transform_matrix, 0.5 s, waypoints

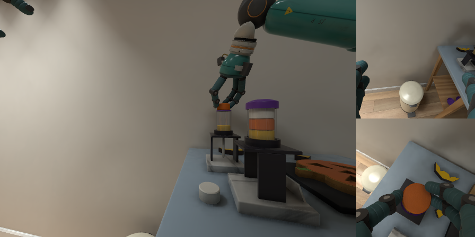R 580 -162 1014, 56 9 -82, 33 -94 12, 31, tips 0 -25 146, 12 21 146, -12 26 147. L 417 326 1149, 80 -37 -48, -39 -92 5, 126, tips 0 75 145, 12 -74 147, -12 -74 147. Base. Head -1 0. Camera 183 -2 961, 100 -2 0, -2 -100 0
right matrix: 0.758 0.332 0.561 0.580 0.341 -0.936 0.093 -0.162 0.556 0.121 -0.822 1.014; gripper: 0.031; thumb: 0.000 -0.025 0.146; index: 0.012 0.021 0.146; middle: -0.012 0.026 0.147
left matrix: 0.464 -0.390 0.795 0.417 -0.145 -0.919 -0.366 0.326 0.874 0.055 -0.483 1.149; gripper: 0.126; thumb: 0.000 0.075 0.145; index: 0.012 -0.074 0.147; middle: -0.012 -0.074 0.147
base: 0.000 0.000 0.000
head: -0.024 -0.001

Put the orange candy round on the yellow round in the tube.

right matrix: 0.759 0.332 0.560 0.578 0.340 -0.936 0.093 -0.163 0.555 0.120 -0.823 1.007; gripper: 0.030; thumb: 0.000 -0.024 0.145; index: 0.012 0.023 0.146; middle: -0.012 0.023 0.146
left matrix: 0.464 -0.390 0.795 0.416 -0.145 -0.919 -0.366 0.326 0.874 0.054 -0.483 1.149
